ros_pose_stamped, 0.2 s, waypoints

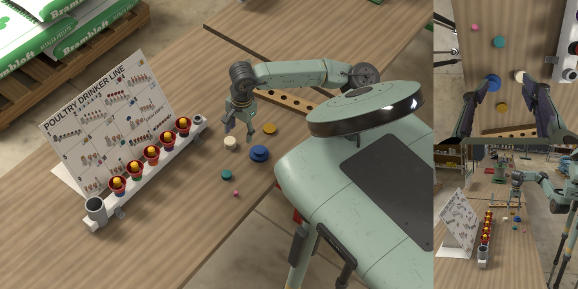R 549 10 132, 0 1 -100, 96 27 0, 65. Base. Camera -322 718 1528, 50 -35 -79, -58 -82 0
pose: {position: {x: 0.5493, y: 0.0104, z: 0.1318}, orientation: {x: -0.606, y: -0.796, z: -0.003, w: 0.003}}
gripper: {position: 0.0648}
base: {forward: 0.0000, left: 0.0000, turn_left: 0.000}

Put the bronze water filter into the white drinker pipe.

pose: {position: {x: 0.5583, y: -0.0364, z: 0.1157}, orientation: {x: -0.606, y: -0.795, z: -0.001, w: 0.000}}
base: {forward: 0.0001, left: -0.0001, turn_left: 0.000}
